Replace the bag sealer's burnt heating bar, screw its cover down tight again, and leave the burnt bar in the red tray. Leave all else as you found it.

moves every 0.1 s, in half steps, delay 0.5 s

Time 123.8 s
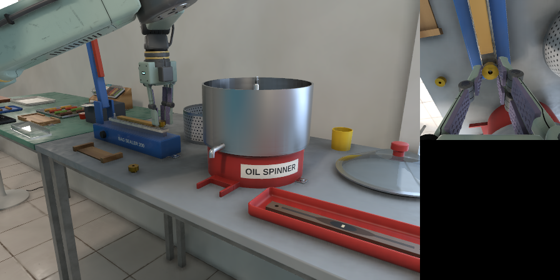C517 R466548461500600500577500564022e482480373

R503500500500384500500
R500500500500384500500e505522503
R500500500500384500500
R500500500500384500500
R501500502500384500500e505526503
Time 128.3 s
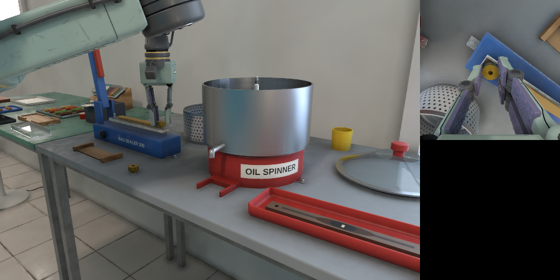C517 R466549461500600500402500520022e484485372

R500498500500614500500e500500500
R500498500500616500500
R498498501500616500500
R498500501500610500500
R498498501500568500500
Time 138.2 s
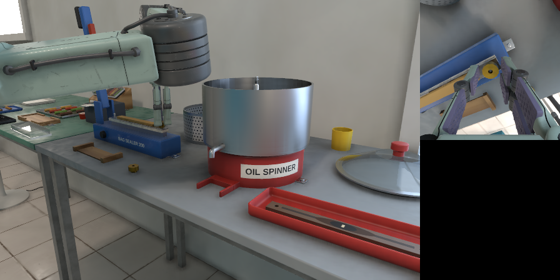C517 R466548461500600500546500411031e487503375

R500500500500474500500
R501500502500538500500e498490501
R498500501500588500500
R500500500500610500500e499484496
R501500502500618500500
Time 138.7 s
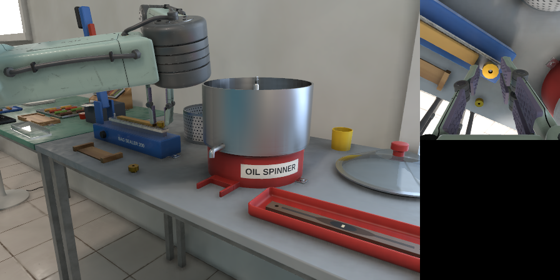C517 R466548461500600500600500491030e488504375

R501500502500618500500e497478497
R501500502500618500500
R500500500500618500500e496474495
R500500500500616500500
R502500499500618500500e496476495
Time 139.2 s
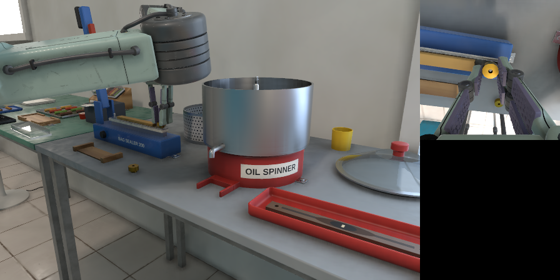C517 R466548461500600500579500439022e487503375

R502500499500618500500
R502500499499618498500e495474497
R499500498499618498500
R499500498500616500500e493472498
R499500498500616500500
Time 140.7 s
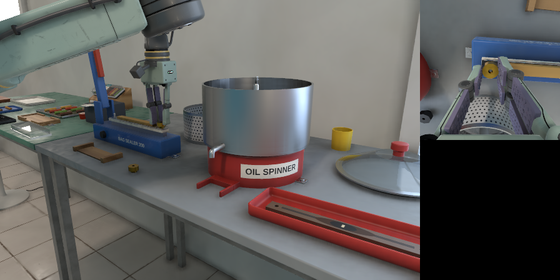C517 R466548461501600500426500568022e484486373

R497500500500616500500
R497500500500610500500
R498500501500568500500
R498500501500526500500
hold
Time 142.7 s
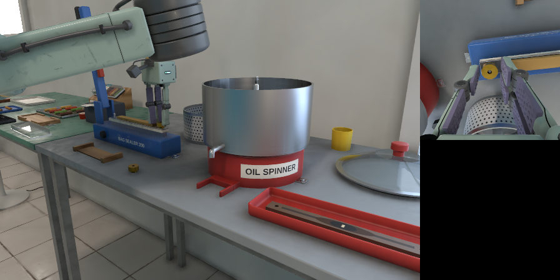C517 R466548461500600500424499565031e486494373

R500500500500382500500
R500500500500384500500e501516507
R498502501500384500500e501512504
R500500500500390500469e499484496
R500500500500428500500
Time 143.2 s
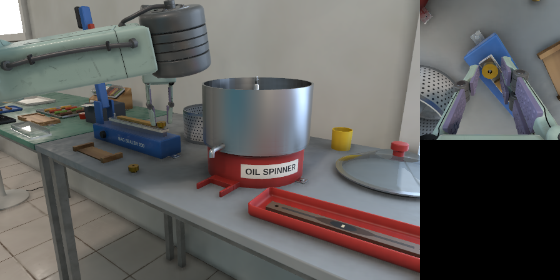C517 R466548461500600500407500464031e487500374

R500500500502474499500e499488496
R500502500500538500500
R500500500500590500500e497482497
R500500500500616500500e496474495
R499500498500618500500
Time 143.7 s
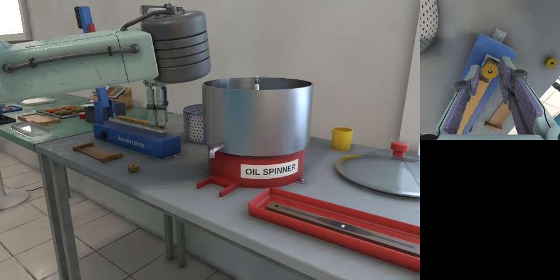C517 R466548461500600500481500402027e487502375

R499500498500616500500e496478495
R499500498500616500500
R499500498500620500500e495474497
R499500498500616500500e493470495
R499500498500618500500
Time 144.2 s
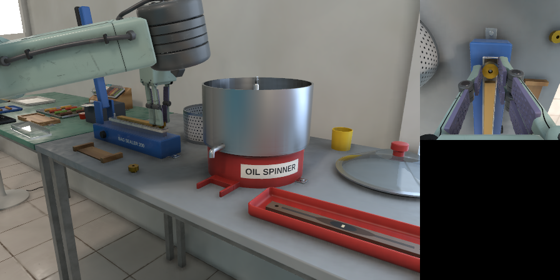C517 R466548461500600500429500429022e487498374

R499500498500616500500e492470497
R497500500500618500500
R497500500500620500500e490468498
R497500500501616502500e499494498
R497500500501618502500
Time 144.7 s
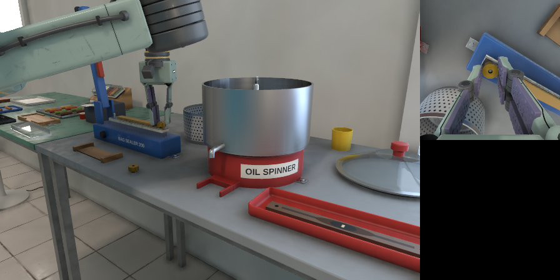C517 R466548461500600500404500529022e485491373

R497500500501618502500e500502500
R497500500501618502500e503510500
R498500501500620500500
R500500500500612500500e493480501
R500500497500572500500
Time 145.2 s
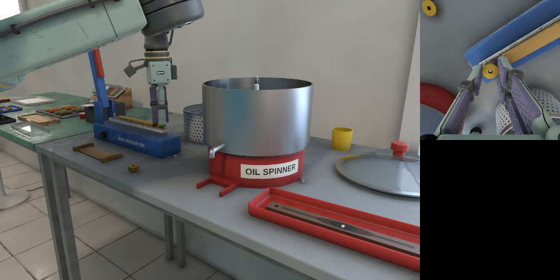C517 R466548461500600500481500598022e484485373

R500500497
R500500497498508501500
hold
R500500500500500500513
hold
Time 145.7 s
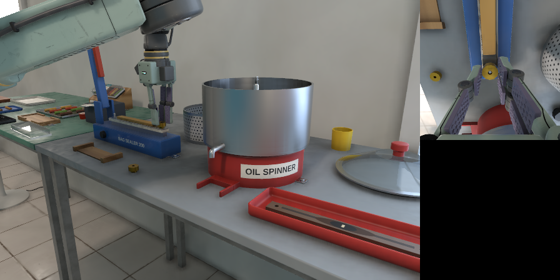C517 R466548462500600500573499569024e483484373

hold
hold
R500498500
R500482500
R499464498500494500500
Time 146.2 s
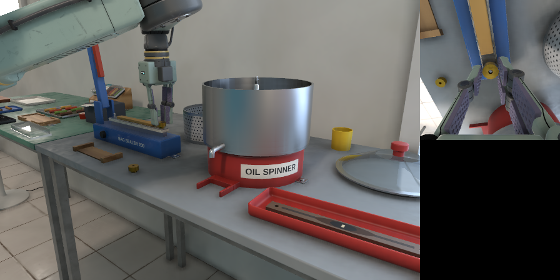C517 R466548461500600500577500564026e483483372

R494460487499466498500
R491468474499434498504e500496482
R488484465497412497500e506508474
R486494462497400497500e509518471
R486500462497398497500e511526470
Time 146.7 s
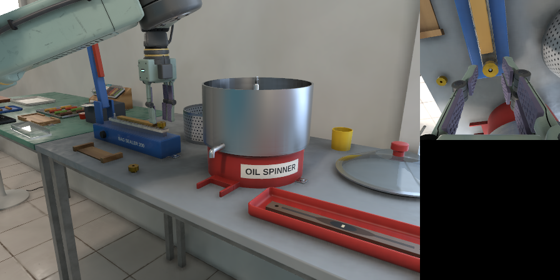C517 R466546461500600500577500564036e483483372

R486500459499394496500e510530465
R485500461500394497500e510534462
R486500462500396497500e509534461
R486502462502396496500e507536462
R485502461502394496500e506540461
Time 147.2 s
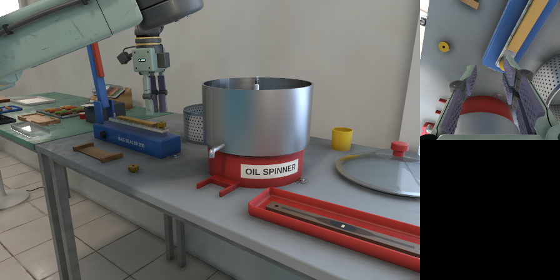C517 R463540453503600500518500598040e484483367

R485500461503394497500e505544459
R485500461502394499500e504550462
R486504462502394499500e501544465
R485508468503396500500e496522461
R488512471503394500500e495522467
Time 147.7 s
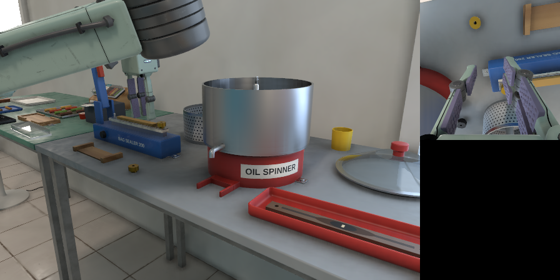C517 R459540443505600505429500570040e486492357

R489516475501394502500e499532480
R492524481500394500500e498518483
R494530484500394500500e499520493
R497536490500394500500e500508497
R497542497500396500500e504516507
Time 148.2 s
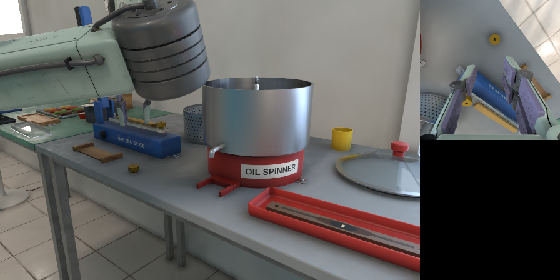C517 R455541433498599510402500481040e486503346

R499540498500404500500e504524517
R499536498500418500500e503514516
R502528499500438500500e501492507
R500516500500458500500e501486504
R500510500500478500500e500492503
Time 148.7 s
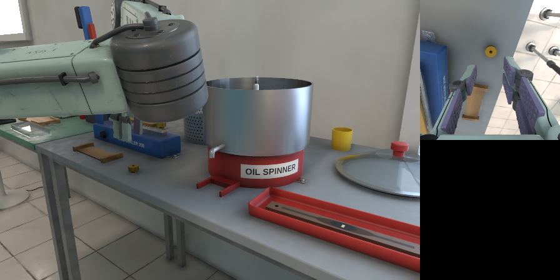C517 R453549429490599504461500408040e486508342

Re500496500
hold
hold
hold
hold
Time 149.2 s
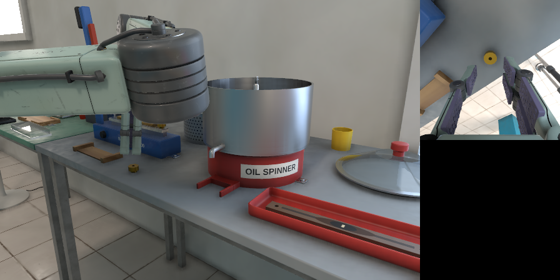C517 R453556429489599498519500402040e487510345

hold
R500500500
hold
hold
R500518500500508500495
R500534500500514500500
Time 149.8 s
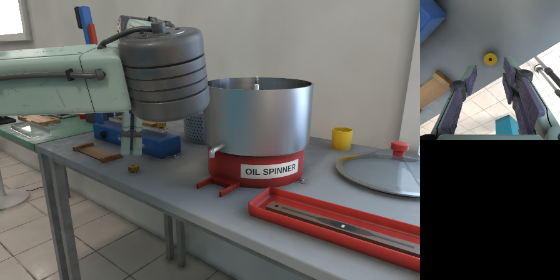C517 R453557429489599498520500402040e487509345

R500542500500514500500
R500536500500510500500
R502530499
R502522499
R500512500
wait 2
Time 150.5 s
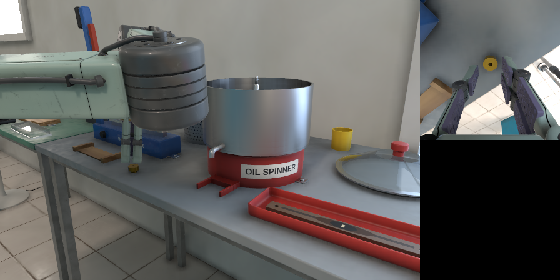C517 R453562429489599498513500401035e487513344

R500500500500500500465
hold
hold
hold
hold
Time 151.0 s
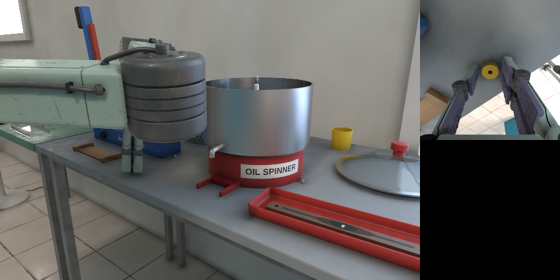C517 R453567429489599498510500401035e487515343

hold
hold
hold
hold
hold
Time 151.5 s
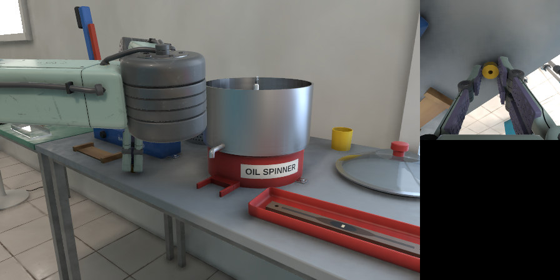C517 R453567429489599498510500401023e487515343

R500480500
R500456500
R501430502
R500414503e501452510
R493406514500500500500e501442520
R486410530e502444543
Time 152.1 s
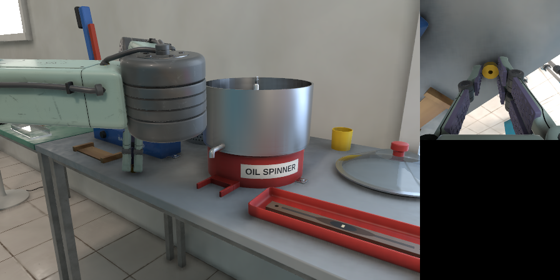C517 R453567428488599498510500401022e487515343

R476432561500498500500e504450575
R465462585500496500500e504462600
R458480599500496500500e500472613
R455486602500496500500e493476614
R455488602501496502500e484480611
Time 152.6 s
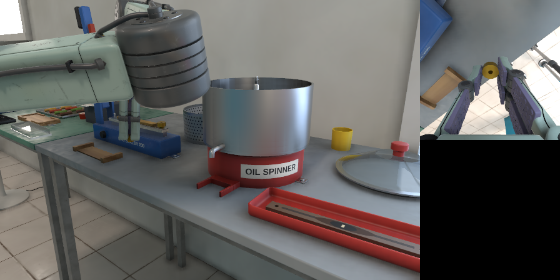C517 R453546431489599499510500401022e487505346

R457490600503496500500e478484606
R457488600503496500500e472486603
R457488600502496499500e465488604
R457488600502496499500e458488599
R458490602502496499500e451490597
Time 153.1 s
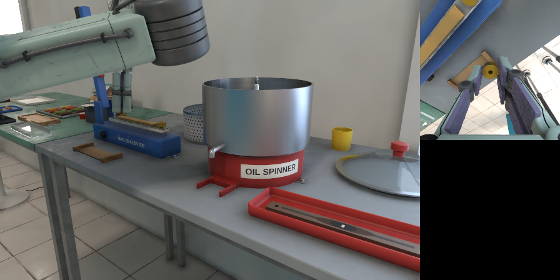C517 R443537454489599497514499401022e487495372

R460490592503496500500e453492583
R467492578e455494570
R477492559502498499500
R486496539502498499500
R494500521
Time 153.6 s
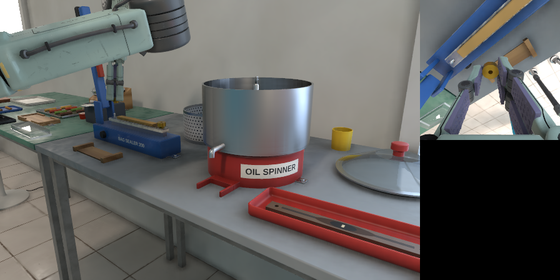C517 R431534481489599497518499402022e478491400

hold
hold
hold
R500518500
R500538500
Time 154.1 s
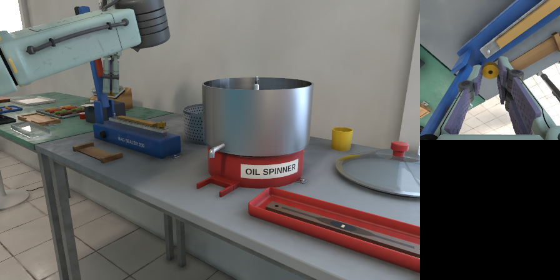C517 R424532497489599497520500402022e467490417

R502554499
R502552499e510522494
R500540500e508514493
R500526500e503510500
R500518500e501508502
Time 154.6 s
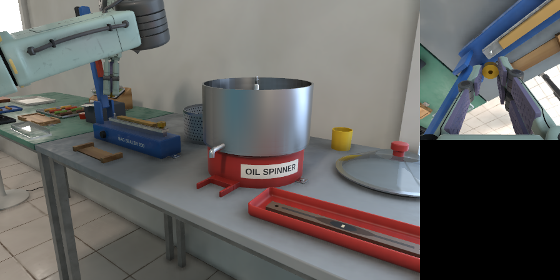C517 R424534497489599498520500402022e467491418

R502514499
R502508499
R500502500
hold
hold
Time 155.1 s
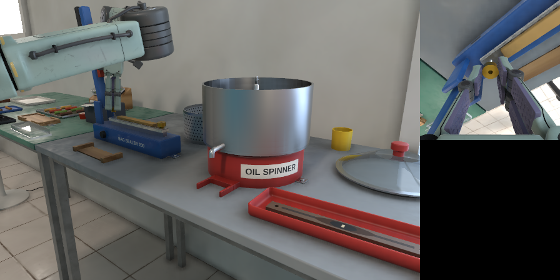C517 R424545497489599498520500402022e469496417

hold
R501504502
R503508500
R502508499
R500506500500508500500
R500502500500548500500e507492489
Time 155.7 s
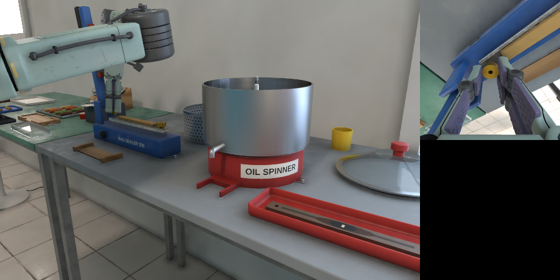C517 R424546497489599498520500402022e469497417

R502500499500592500500
R502500499500616500500e510474475
R500500497500618500500
R500500497500618500500e501464483
R500500497500618500500
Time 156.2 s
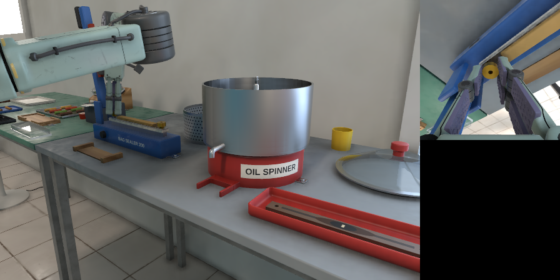C517 R424548497489599498514500401022e469498417

R497500497500618500500e492460491
R497500497500612500500
R497500497498568501500e489474502
R499500498498518501510
R499500498500458500508
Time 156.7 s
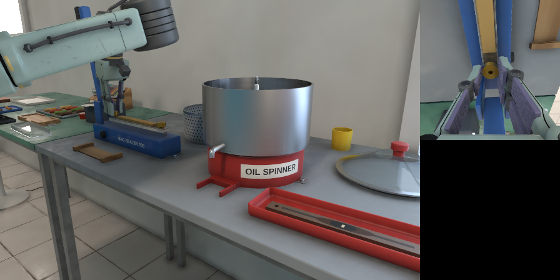C517 R425548497493599509421500438022e471491412

R500500500500408500500e511532501
R501500502500388500500
R501500502500382500500e505536512
R501500502499384498500
R501500502499384498500e494528521
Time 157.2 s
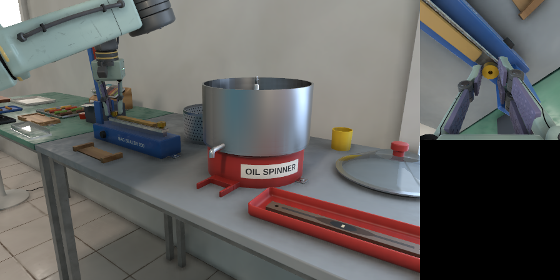C517 R424548497499599512400500492025e469484411

R500502503500386500500
R500500503500390500469e488520523
R498500501500424500500
R500500500500474500500
R500500500500540500500e505492490
